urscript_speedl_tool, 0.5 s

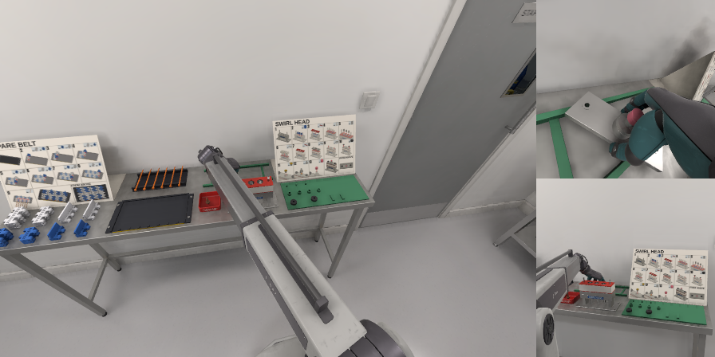R -197 758 848, -10 99 10, 72 1 69, 49, tips 15 14 123, 25 78 123, 7 78 123, -8 29 64, -17 31 56. Base. Head -12 43. Camera 785, 0 68 73, 100 0 0

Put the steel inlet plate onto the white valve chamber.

speedl(in_tool([0.003, 0.000, -0.016, 0.00, 0.00, 0.00]), a=5)
rq_move(161)
set_thumb([0.000, 0.000, 0.000])
set_index([0.000, 0.000, 0.000])
set_middle([0.000, 0.000, 0.000])
set_ring([0.000, 0.000, 0.000])
set_little([0.000, 0.000, 0.000])
set_base([0.000, 0.000, 0.000])
set_head([0.00, 0.00])
